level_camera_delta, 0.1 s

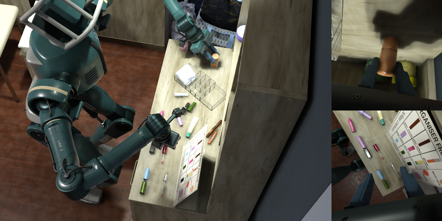R 12 1463 752, 13 96 23, 88 0 -47, 50. L 229 1665 1273, 64 70 -30, 43 -1 90, 30. Base. Camera 1722, 1 86 52, 100 -1 0

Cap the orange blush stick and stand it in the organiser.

R500501500 L499509500500500501489 B500500500
